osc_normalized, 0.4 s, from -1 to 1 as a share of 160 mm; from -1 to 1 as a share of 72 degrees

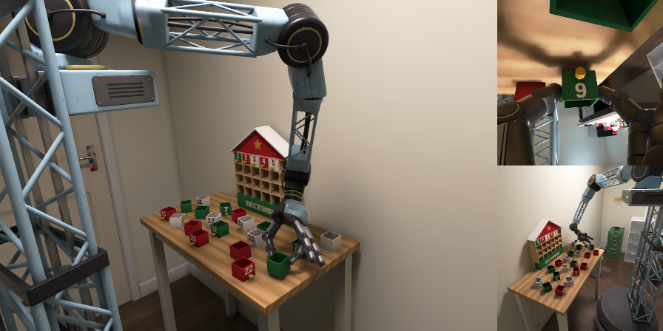R 429 -275 54, -63 -10 -77, 0 -99 12, 46, tips 0 -36 176, 30 114 166, 0 33 178, -30 111 168. Camera -294 -697 562, 78 57 -25, 57 -82 -7

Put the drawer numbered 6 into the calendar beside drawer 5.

[0.076, 0.070, 0.416, 0.002, 0.008, 0.153, 0.60, 0.000, 0.013, -0.006, 0.000, -0.066, 0.043, 0.000, -0.026, -0.006, 0.000, -0.042, 0.027]
